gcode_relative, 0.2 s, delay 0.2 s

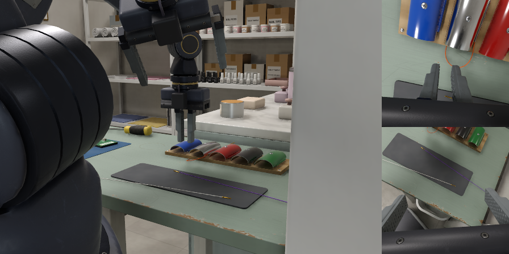R 323 -28 250, 50 38 -77, 77 -60 21, 110. L 514 241 63, 0 0 -100, 52 -85 0, 16. Base. Camera 10 -495 279, 56 80 -21, 82 -58 -1

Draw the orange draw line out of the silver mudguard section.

T1 G91 G1 X0.4 Y0.0 Z-0.1
T2 G91 G1 X2.1 Y1.4 Z-17.0 A0.0 B0.0 C0.0 S13.0
